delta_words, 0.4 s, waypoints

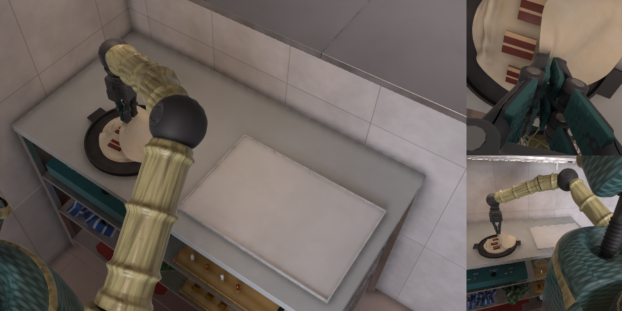R -331 1206 1122, 0 100 -1, 84 -1 -54, 3. Camera 1340, -1 78 62, 100 1 0

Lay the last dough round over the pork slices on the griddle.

R left 54 down 60 away 34 tipaway 0 open 3
